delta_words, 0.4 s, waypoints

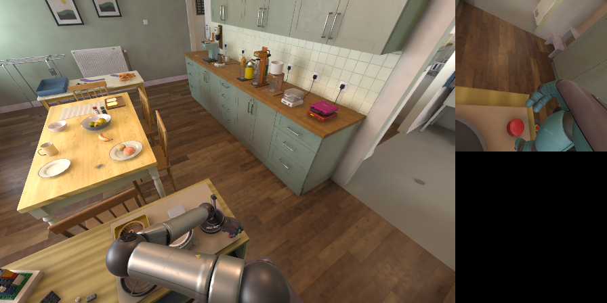R 19 916 440, 0 100 0, 100 0 1, 50, tips 15 14 124, 24 80 125, 7 80 125, -10 40 66, -21 39 59. Base. Camera 1765, 0 65 76, 100 0 0

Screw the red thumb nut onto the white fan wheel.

R down 13 near 1 cw 1 close 2t500503500i499498500m500498500r500500499l500500500 B500500500
